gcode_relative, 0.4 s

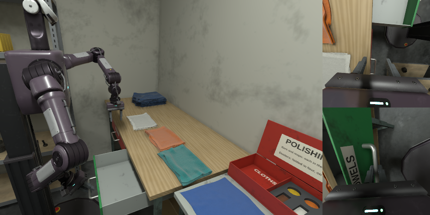R 178 -203 717, 66 -2 -75, -75 2 -66, 12. L 395 112 959, -1 1 -100, -100 4 1, 56. Base. Camera 187 -972 1441, 43 84 -34, 89 -45 3

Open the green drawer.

T1 G91 G1 X-9.8 Y0.3 Z0.0 A0.0 B0.0 C0.0 S0.0
